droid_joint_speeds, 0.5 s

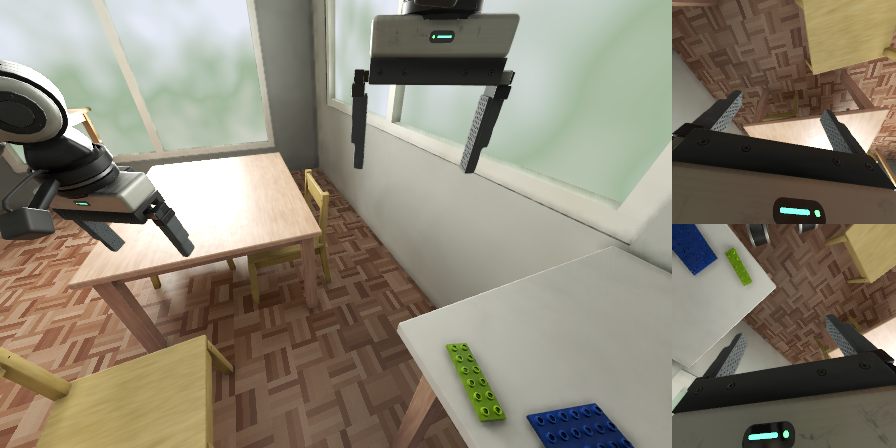R joints 135 17 -103 82 -48 98 -117, 401 -47 1018, 0 0 -100, 0 100 0, 110. L joints 76 75 -52 120 91 -104 43, 383 330 872, 21 0 -98, 0 100 0, 110. Torso joints 218. Base. Camera 128 10 1109, 82 9 -57, 11 -99 0

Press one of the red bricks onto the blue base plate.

[0.00, 0.01, 0.00, 0.01, 0.00, 0.00, 0.00, 0.00, 0.00, -0.01, 0.00, -0.01, 0.00, 0.00, 0.00, 0.00, 0.000, -0.002, 0.000, -0.147]
